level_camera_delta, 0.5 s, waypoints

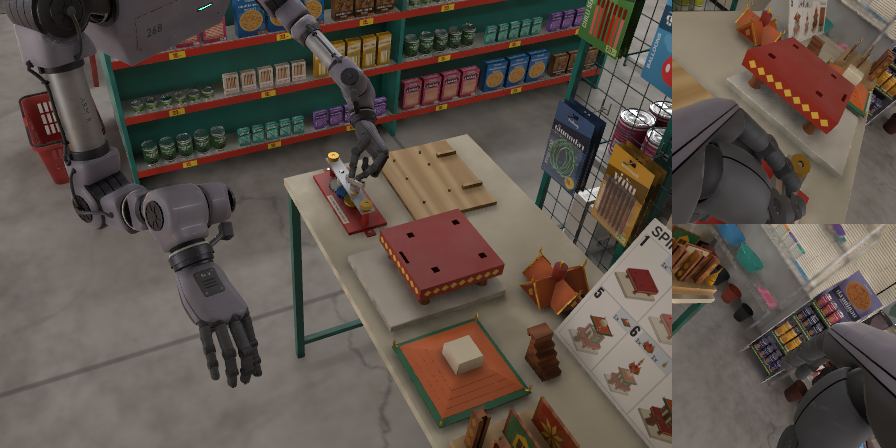R -151 797 594, -2 94 -33, 67 -23 -71, 96, tips 15 -12 123, 26 105 124, 5 106 125, -16 106 122, -40 102 103. L 64 961 1231, -48 49 -73, -88 -25 42, 0, tips 16 -34 125, 21 -52 124, 5 -44 74, -11 -40 66, -27 -38 60. Base. Camera 1065, 1 67 74, 100 -1 0

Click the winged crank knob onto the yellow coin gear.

R497501501500500500500 L494504506503501501508t498502499i502480503m500500500r500500500l500500500 B500500500
